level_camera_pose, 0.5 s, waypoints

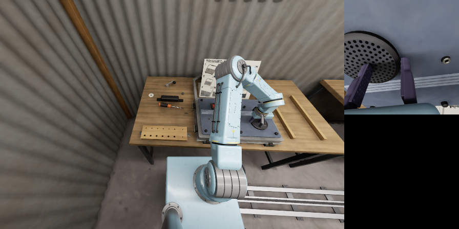R 523 641 398, 2 100 -1, -100 2 3, 47. Base. Head 0 55. Camera 740, 0 82 57, 100 0 0
R631660350502600499400502503047 B500500500 E500500

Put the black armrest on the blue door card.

R605650362498600504403499475054
